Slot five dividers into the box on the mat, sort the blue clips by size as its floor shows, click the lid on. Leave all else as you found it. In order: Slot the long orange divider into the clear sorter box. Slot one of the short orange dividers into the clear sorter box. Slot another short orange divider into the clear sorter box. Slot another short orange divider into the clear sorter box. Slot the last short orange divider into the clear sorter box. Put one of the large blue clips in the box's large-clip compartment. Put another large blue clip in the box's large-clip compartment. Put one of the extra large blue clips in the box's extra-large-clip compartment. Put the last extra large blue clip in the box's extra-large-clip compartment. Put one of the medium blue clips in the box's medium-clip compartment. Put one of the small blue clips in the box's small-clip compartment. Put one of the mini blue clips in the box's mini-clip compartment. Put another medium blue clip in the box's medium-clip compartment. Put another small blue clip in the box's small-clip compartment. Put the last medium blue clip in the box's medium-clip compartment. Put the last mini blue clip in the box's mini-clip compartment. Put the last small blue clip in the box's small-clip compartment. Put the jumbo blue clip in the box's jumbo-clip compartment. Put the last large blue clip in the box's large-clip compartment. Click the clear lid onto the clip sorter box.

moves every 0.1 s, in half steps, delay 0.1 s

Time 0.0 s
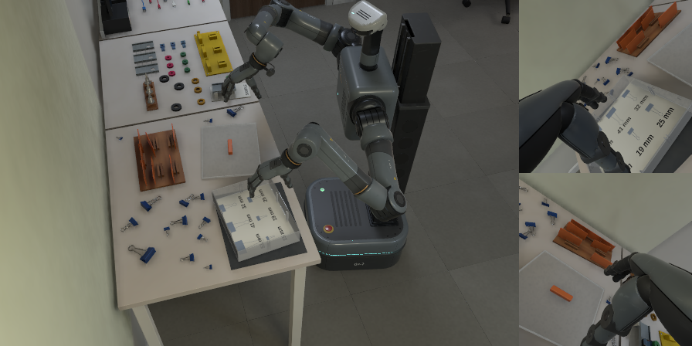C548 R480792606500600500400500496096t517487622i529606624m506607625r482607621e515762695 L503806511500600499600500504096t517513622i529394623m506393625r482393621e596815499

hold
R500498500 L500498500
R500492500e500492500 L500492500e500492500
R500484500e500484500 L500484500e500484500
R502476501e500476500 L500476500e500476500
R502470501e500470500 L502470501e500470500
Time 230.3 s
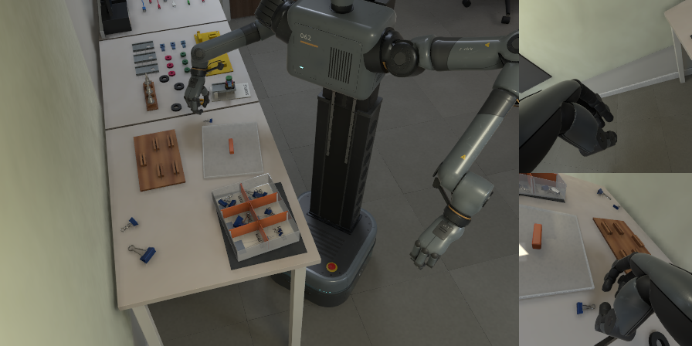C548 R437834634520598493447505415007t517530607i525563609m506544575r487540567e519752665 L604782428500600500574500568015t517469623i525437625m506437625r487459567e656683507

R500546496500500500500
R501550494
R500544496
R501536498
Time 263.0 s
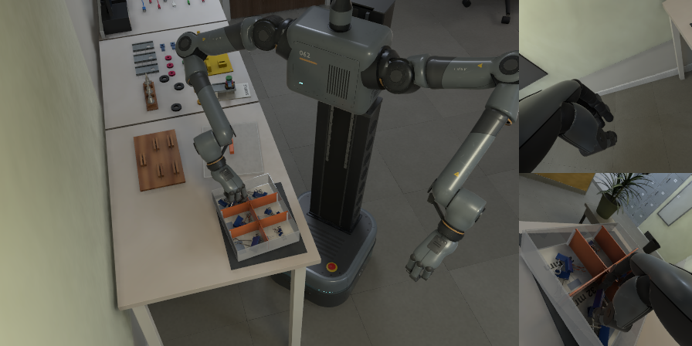C548 R474835524500600500569500427015t517526624i526570625m506544567r487542559e439750619 L604797428500600500573500568015t517469623i525437625m506437625r487459567e656698507

Rt500498500i500502500
Rt500498500i500502500
hold
Rt500498500i500500499m500500503r500499503
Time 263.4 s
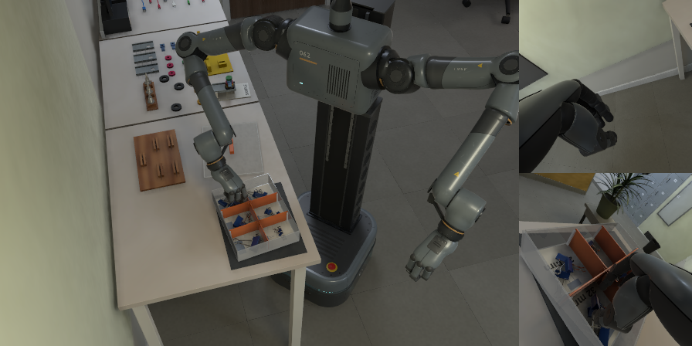C548 R474835524500600500569500427019t517523624i526572625m506544567r487542559e439750619 L604797428500600500573500568015t517469623i525437625m506437625r487459567e656698507

R500498500i500499500m500500505r500499505
R500488500m500500506r500499505
R501476498m500500505r500500504
R500464500
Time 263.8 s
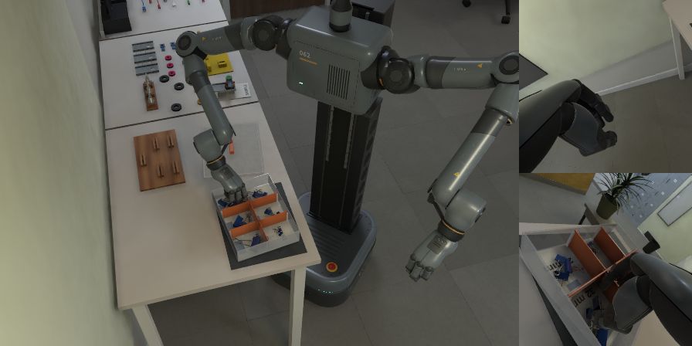C548 R474833524500600500569500427019t516522624i526572625m506544573r487540565e439749620 L604797428500600500573500568015t517469623i525437625m506437625r487459567e656698507

R500456500r500500502
R500458500
R500468500
R500482500
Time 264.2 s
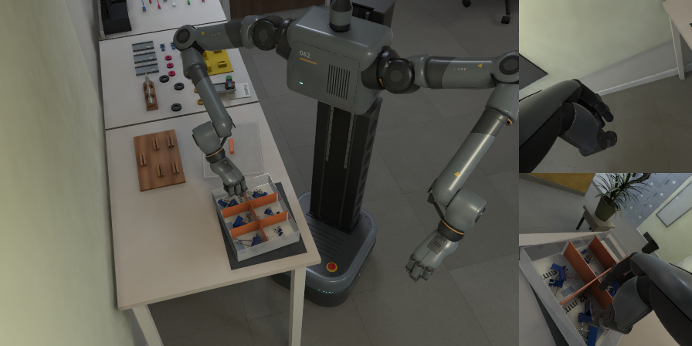C548 R474824524500600500569500427019t516522624i526571625m506544574r487540567e437744621 L604797428500600500573500568015t517469623i525437625m506437625r487459567e656698507

hold
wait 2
Rt500498500i500502500m500500501
Rt500491501i501510501m500501510r500499505
Rt500479501i502521501m500511532r500500523
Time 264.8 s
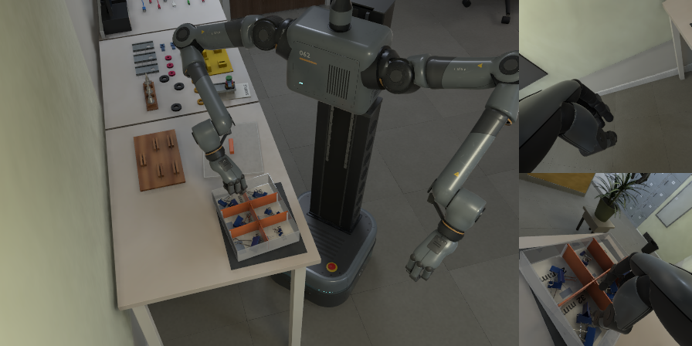C548 R474823524500600500569500427020t516522624i526572625m506544575r487540567e437743621 L604797428500600500573500568015t517469623i525437625m506437625r487459567e656698507

Rt501474500i503529499m500540547r499525549
Rt501475498m500559539r496561549
Rt500483497i501513498m500553519r495561531
Ri501506498m500529502
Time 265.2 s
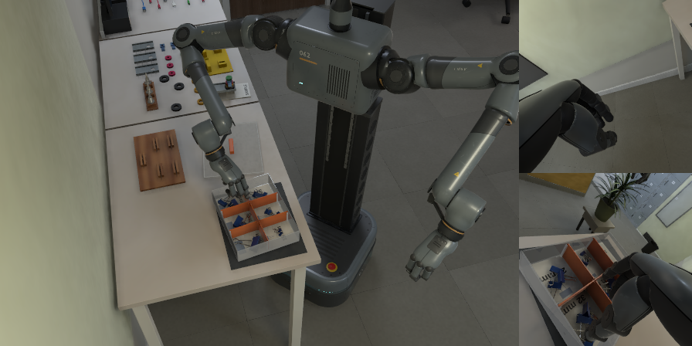C548 R474824524500600500569500427085t517493624i529602625m506588625r485576622e437743621 L604797428500600500573500568015t517469623i525437625m506437625r487459567e656698507

Rm500511499r498516498
Rr499509498
R499500508500496500500t500505502i499495501m500495500r500497499
R497500525500490500500t500511502i499489501m500488500r501490499
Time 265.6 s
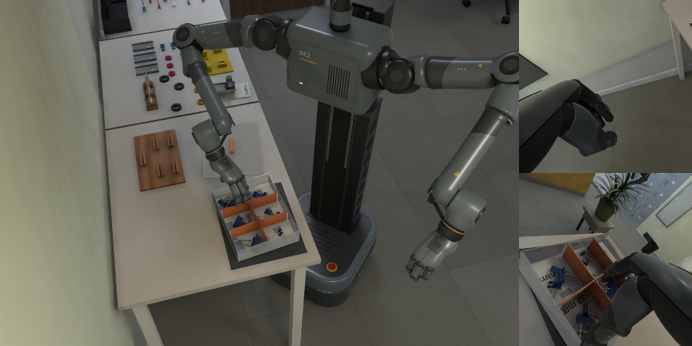C548 R474824525500600500569500427096t517488622i529604624m506607625r482605621e437743621 L604797428500600500573500568015t517469623i525437625m506437625r487459567e656698507

R495500544500484500500t500511501i499489500r501489500
R493502558500478500500t500511501i499492499m500489500r501489500
R494502567500474500500t500507500i499493499m500488500r501488500
R493502569502472501500i499489500m500488500r501488500
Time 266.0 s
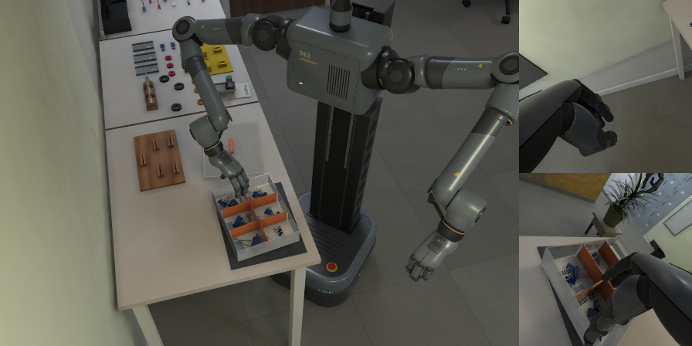C548 R473824535500600500578500437075t517501626i528591625m506593625r483591621e437735627 L604797428500600500573500568015t517469623i525437625m506437625r487459567e656698507

R493502569502472501500t500503498i499489500m500488500r501488500
R493504569503474499500t500508499i499489500m500488500r501488500
R493502569501474498500t500511500i499490500m500489500r500495500
R493502569500472500500t500511500i500495500m500494500r500495500
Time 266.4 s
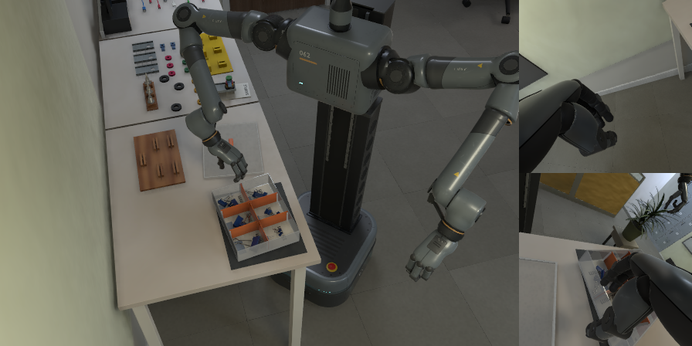C548 R471824550500600500589500454054t517507624i526578625m506578625r485576621e439726632 L604797428500600500573500568015t517469623i525437625m506437625r487459567e656698507

R493502569502472501500t500511500i500495500m500496500r500497500
R494502567502474501500t500501500
R494502567500474500500t500504499i500495499m500497499
R493502569501472498500t500503500i500499500m500500499
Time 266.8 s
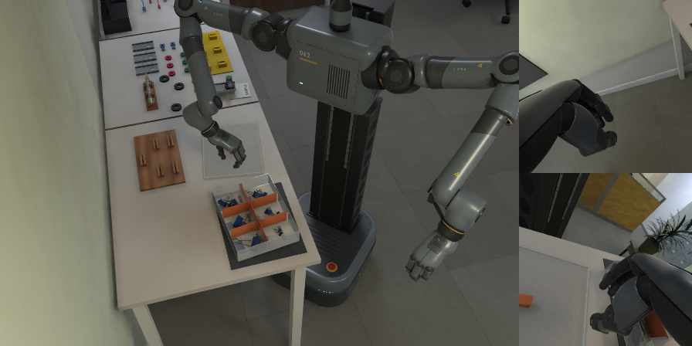C548 R470825563500600500596500471038t517517624i526572625m506572625r485573621e440720634 L604797429500600500573500568015t517469623i525437625m506437625r487459567e656698507

R493502569503472499500t500503500i500499500m500499500
R493502569502474501500t500505500i500498500m500499500
R494502567500474500500t500501500i500501500m500501500
R493502569500474500500t500502500m500501500
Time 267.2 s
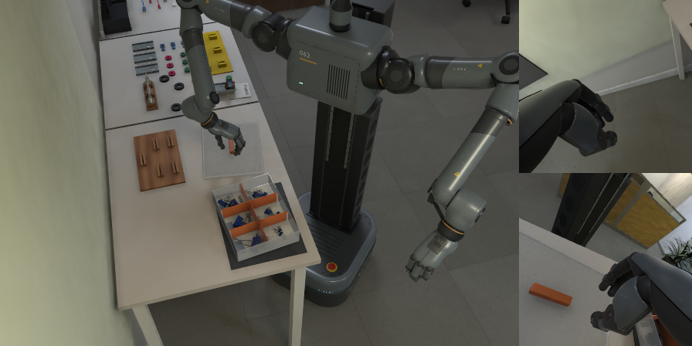C548 R468825580500600500600500493033t517521623i526570625m506571624r485572621e443711636 L604797428500600500573500568015t517469623i525437625m506437625r487459567e656698507

R493502563502476501500
R496502549502480501500
R498500530502488501500
R499500513
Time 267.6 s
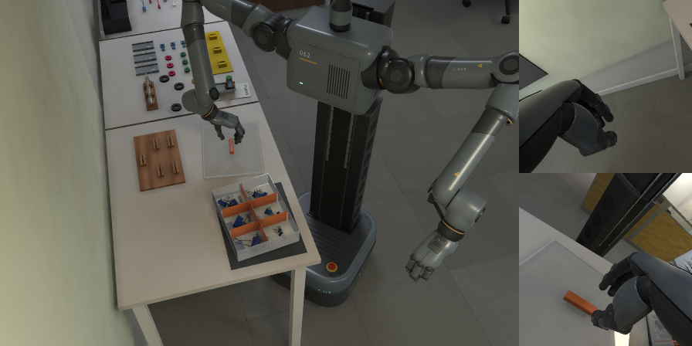C548 R467825592500600500600500509034t517522623i526572625m506572624r485572621e444706637 L604797429500600500573500568015t517469623i525437625m506437625r487459567e656698507

R498500504500498500500
hold
hold
R503516503500498500500
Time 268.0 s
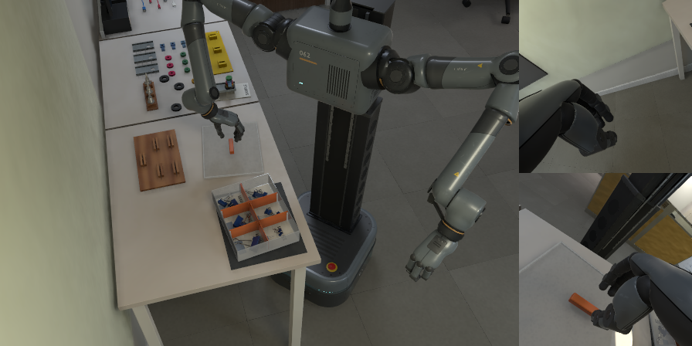C548 R467825593500600500599500511033t517522623i526572625m506572624r485572621e445706637 L604797428500600500573500568015t517469623i525437625m506437625r487459567e656698507

R506530507501494498500
R506538507501492498500
R504540506502494501500
R505536504501496503500
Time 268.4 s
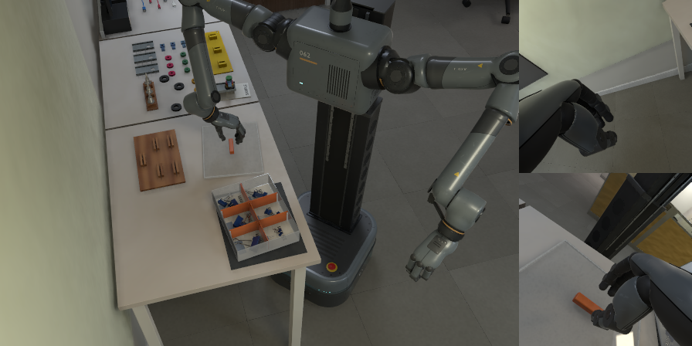C548 R468832594501600500599499515033t517522623i526572625m506572624r485572621e443714638 L604797429500600500573500568015t517469623i525437625m506437625r487459567e656698507

R503530503
R502524501
R500520500
R498512499
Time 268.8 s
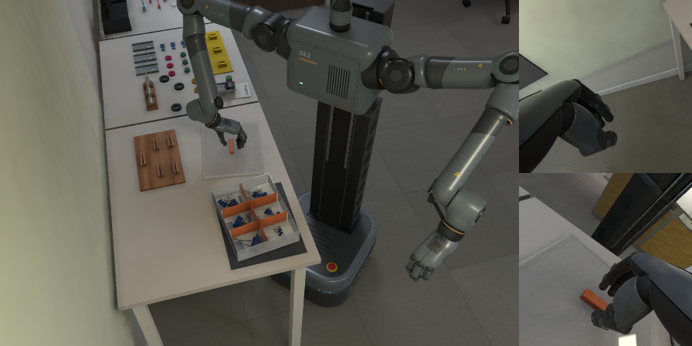C548 R468838594500600501599500516033t517522623i526572625m506572624r485572621e442720638 L604797428500600500573500568015t517469623i525437625m506437625r487459567e656698507

hold
R500500500
hold
Rt500502500i500497500m500498500r500497500
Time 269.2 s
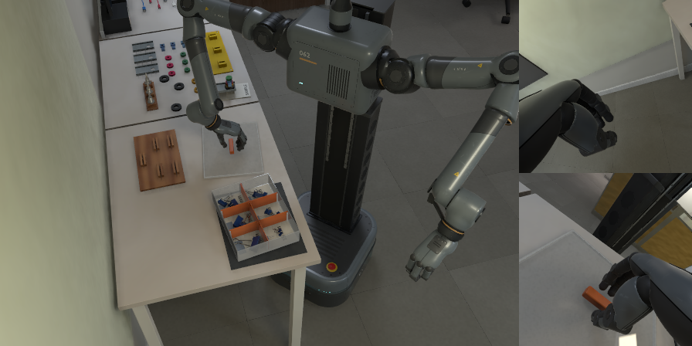C548 R468839594500600501599500516033t517522623i526572625m506572624r485572621e442720638 L604797428500600500573500568015t517469623i525437625m506437625r487459567e656698507

Rt500505500i500495500m500495500r500495500
Rr500495500
Rt500504500i500495500m500495500r500495500
Rt500504500i500495500m500495500r500495500
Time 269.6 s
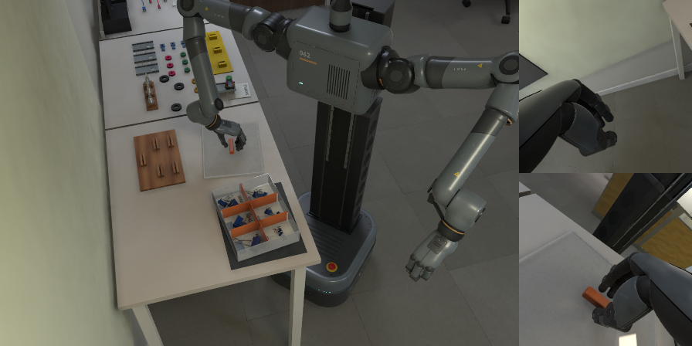C548 R468839594499600501599500516024t517526623i525567625m506567624r486567621e442720638 L604797428500600500573500568015t517469623i525437625m506437625r487459567e656698507

Ri500495500m500495500r500495500
Rt500504500i499495500m500495500r500495500
Rt500504500i499494500m500495500r500495500
Rt500504500i499494500m500495500r500495500
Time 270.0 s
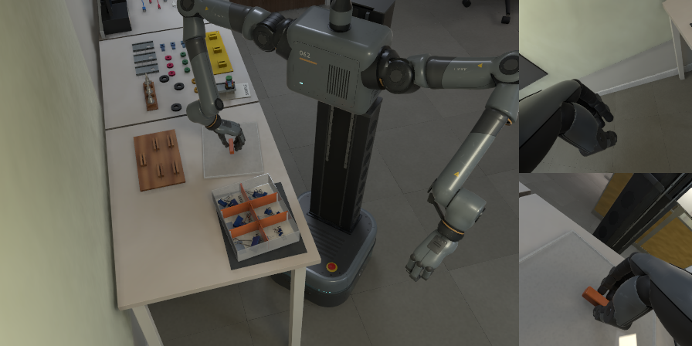C548 R468839594499600501599500516016t517530624i525562625m506562624r486561621e442720638 L604797428500600500573500568015t517469623i525437625m506437625r487459567e656698507

Rt500499500i500499500m500495500r500494500
Rt500505498i500495498m500499499r500494500
Rt501517494i499490496m500497498r500496500
Rt503528490i499486494m500496497r500496498
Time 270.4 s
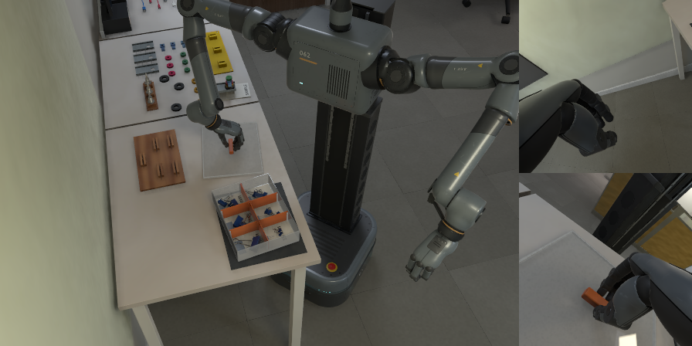C548 R468839594499600501599500516012t517530623i525559625m506559624r487556622e442720638 L604797428500600500573500568015t517469623i525437625m506437625r487459567e656698507

Rt503530488i499485494m500494497r500495498
R500498500t503529489
R500486500i499484494
R500470500
R501450498
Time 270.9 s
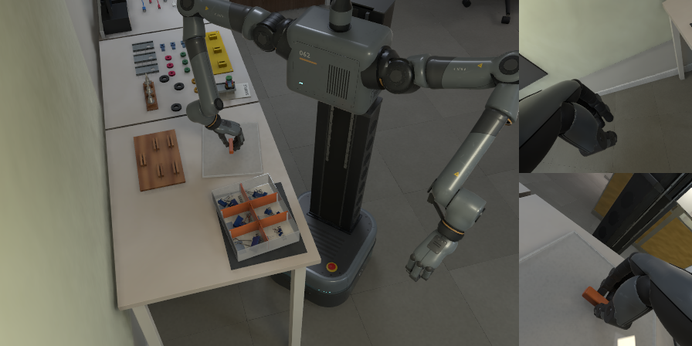C548 R468838594500600501599500516011t517531623i525559625m506558624r487556622e442719638 L604797429500600500573500568015t517469623i525437625m506437625r487459567e656698507

R502436496
R505436480501498498500
R511444461501496498500
R516460441500494500500
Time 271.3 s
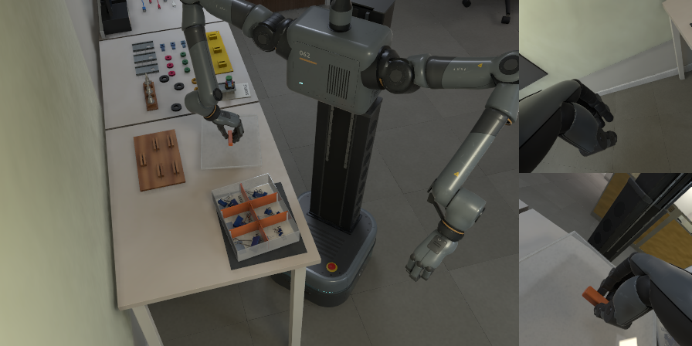C548 R469825591500600501598500517011t517532623i525559625m506558624r487556622e444707637 L604797429500600500573500568015t517469623i525437625m506437625r487459567e656698507

R518476427500494500500
R520490417498494499500
R522496413498494499500r500494497
R524498412500492500500e476588465
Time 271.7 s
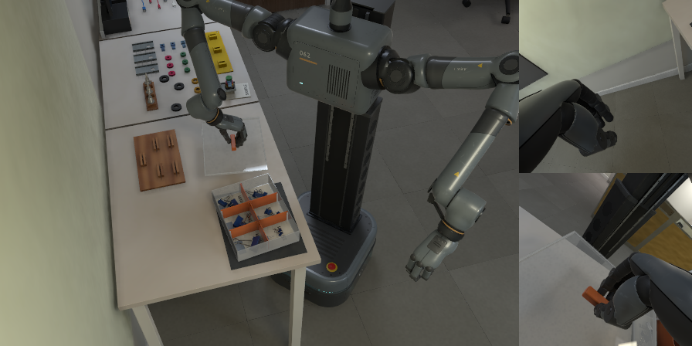C548 R473820575500600500598500522011t517532623i525559625m506558624r487556622e440721634 L604797429500600500573500568015t517469623i525437625m506437625r487459567e656698507

R525500410500492500500
R523500410498492499500
R524500412498492499500
R524500412500492500500
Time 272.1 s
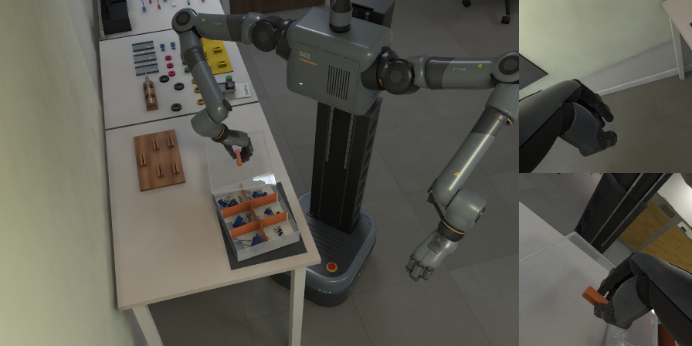C548 R478820556500600500596500528011t517532623i525559625m506558624r487556621e437739622 L604797428500600500573500568015t517469623i525437625m506437625r487459567e656698507

R524498412500492500500
R524498412500492500500
R524500412498492499500
R524500412498492499500
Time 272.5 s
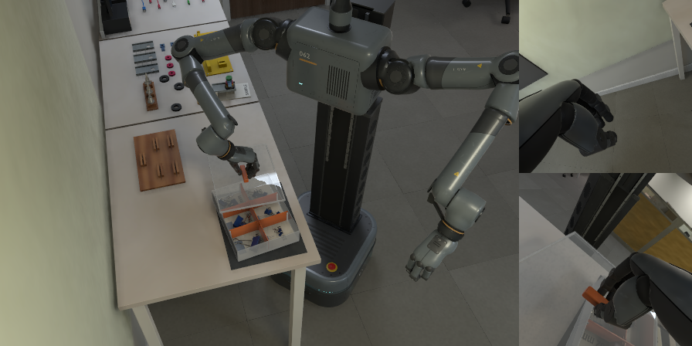C548 R483820537500600501594500534011t517532623i525559625m506558624r487556621e437752604 L604797428500600500573500568015t517469623i525437625m506437625r487459567e656698507

R524498412497492501500
R524498414499492502500
R522500418500494500500
R518500436498496499500
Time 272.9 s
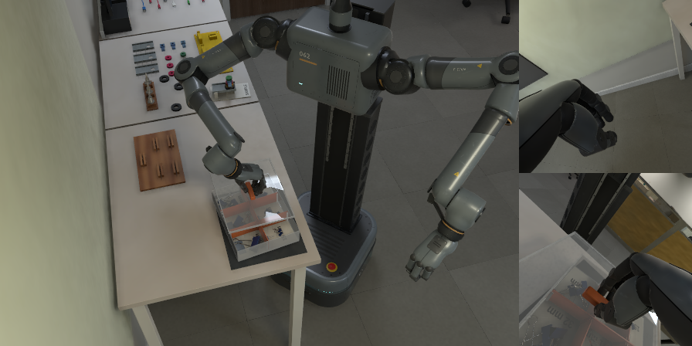C548 R489820518500600501592500540011t517532623i525559625m506558624r487556621e442758585 L604797428500600500573500568015t517469623i525437625m506437625r487459567e656698507

R514498456497496501500
R505498478e507494475
hold
hold
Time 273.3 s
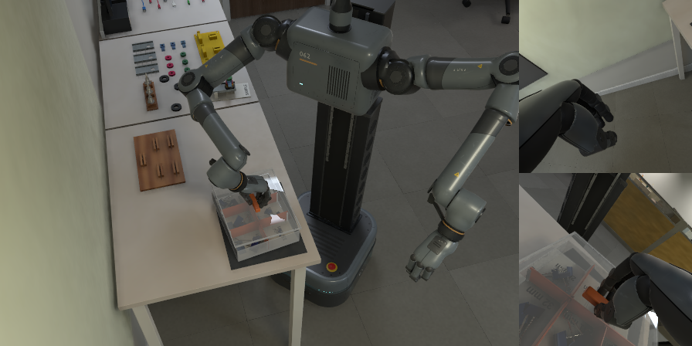C548 R491820510500600500591500542011t517532623i525559625m506558624r487556621e444758578 L604797428500600500573500568015t517469623i525437625m506437625r487459567e656698507

hold
R497510497503496499500
R495520496506490501500
R497514497
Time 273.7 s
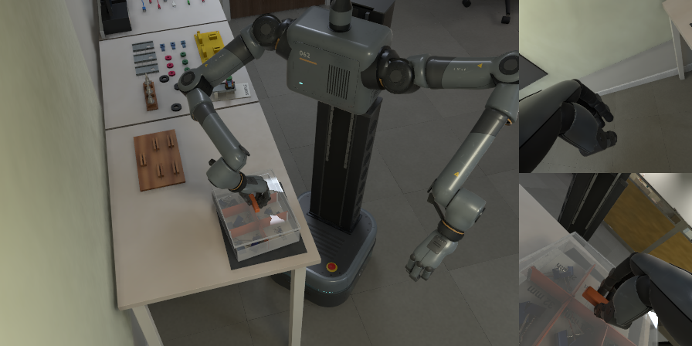C548 R490822510500600501590499544011t517532623i525559625m506558624r487556621e445759576 L604797429500600500573500568015t517469623i525437625m506437625r487459567e656698507

hold
R499500502
hold
hold
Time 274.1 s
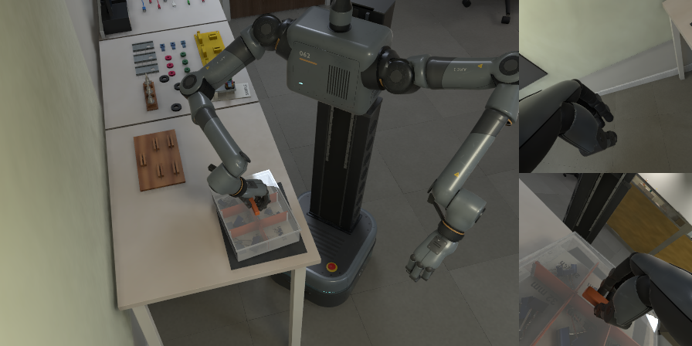C548 R490823509499600503589499546011t517532623i525559625m506558624r487556621e446759576 L604797428500600500573500568015t517469623i525437625m506437625r487459567e656698507

hold
R500504500
R500508500
R499510502
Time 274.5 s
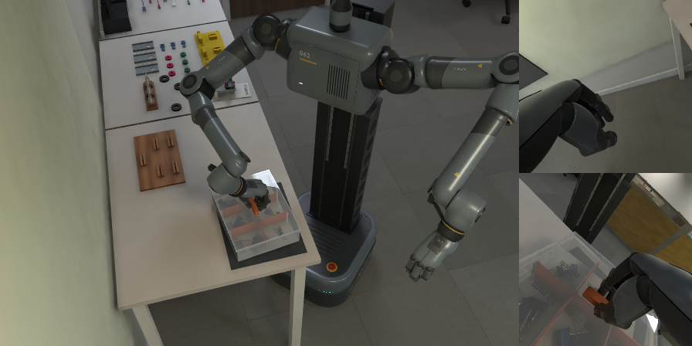C548 R490824509499600503589499546011t517532623i525559625m506558624r487556621e446759576 L604797428500600500573500568015t517469623i525437625m506437625r487459567e656698507

R499510502
R500510500
R501508498m500495498
R500504500
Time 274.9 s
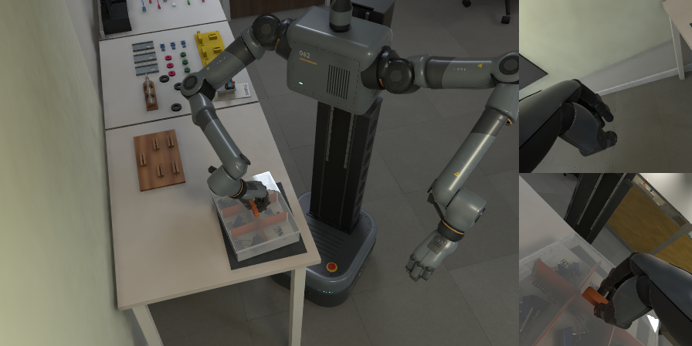C548 R490826509499600503589499546011t517532623i525559625m506558624r487556621e446760576 L604797428500600500573500568015t517469623i525437625m506437625r487459567e656698507

hold
hold
R500510500
R500516500
R500522500
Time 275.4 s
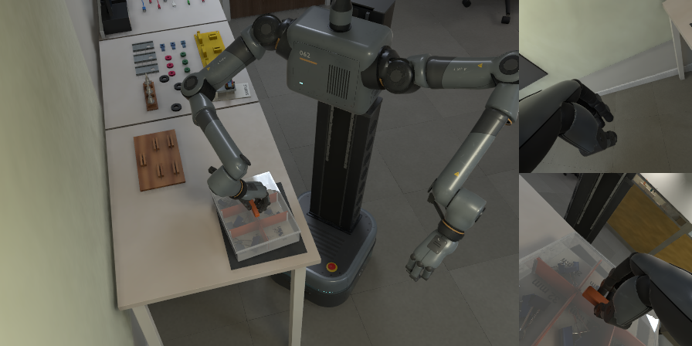C548 R490826509499600502589500546010t517532623i525559625m506558624r487556621e447760576 L604797429500600500573500568015t517469623i525437625m506437625r487459567e656698507

R499528502
R499534502503500499500m500494497r500496499
R500536500
R499538502
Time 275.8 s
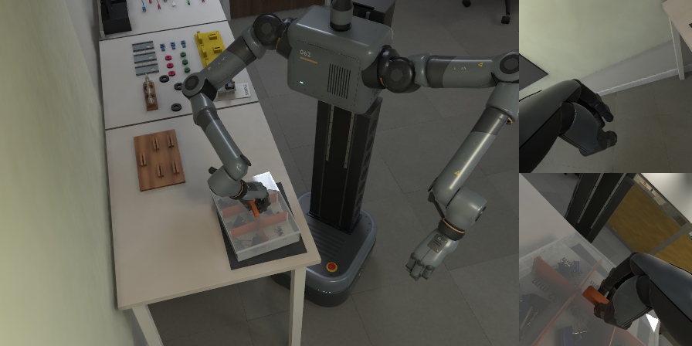C548 R490827509499600502589500546010t517532623i525559625m506558623r487555621e447761575 L604797429500600500574500568015t517469623i525437625m506437625r487459567e656698507

hold
R497536501
hold
R497534501
R497524501
R497514501
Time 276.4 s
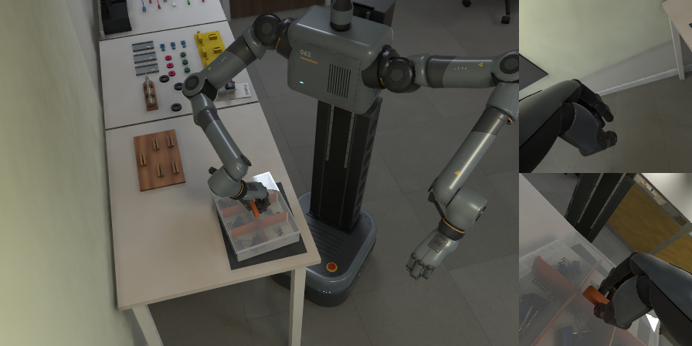C548 R490827509499600502589500546010t517532623i525559625m506558623r487556621e447761575 L604797429500600500573500568015t517469623i525437625m506437625r487459567e656698507

R498504499
R500494500
R500494500
hold
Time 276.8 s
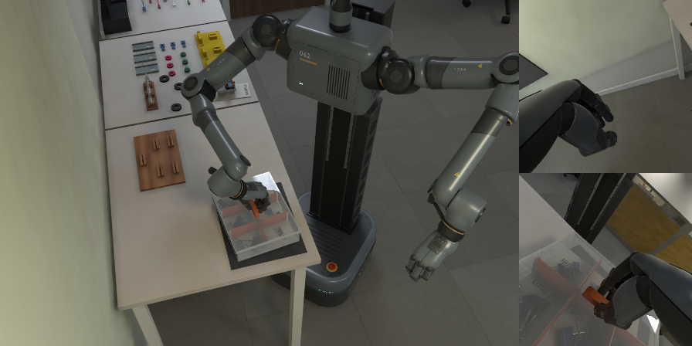C548 R490826509500600503589499546010t517532623i525560625m506558624r487556622e447761575 L604797428500600500573500568015t517469623i525437625m506437625r487459567e656698507

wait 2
Rt502521493i499487495m500495498
Rt501507498i500495498m500498499r500499499
Rt500499500i500501500m500501500r500501500
Rt500499500i500501500r500502500
Rt500499500i500502500m500502500r500502500
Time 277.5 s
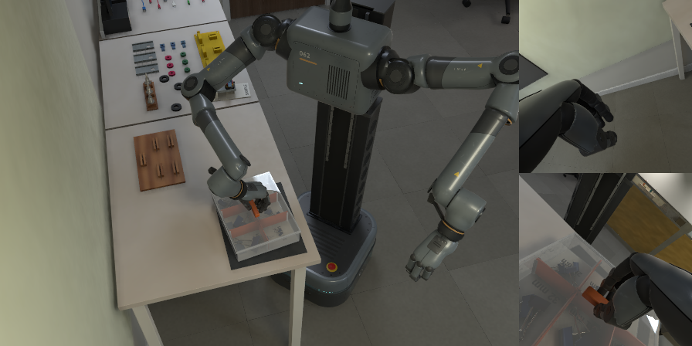C548 R490826509500600503589499546014t518530623i525561625m506560624r487557622e447760575 L604797428500600500573500568015t517469623i525437625m506437625r487459567e656698507

Rt500498500i500502500m500502500r500503500
Rt500495500i501507500m500506500r499507500
Rt500490500i501510500m500510501r499510499
Rt499493500m500510501
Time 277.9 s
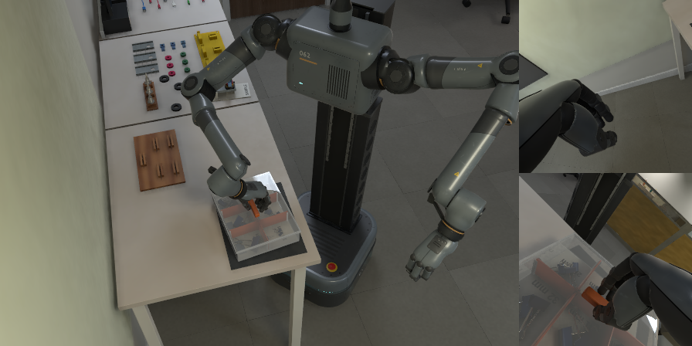C548 R490826509500600503589499546019t518528624i525564625m506562624r486561622e447760575 L604797428500600500573500568015t517469623i525437625m506437625r487459567e656698507

Rt499496500r499509500
Rm500503500
Rr500503500
R500498500
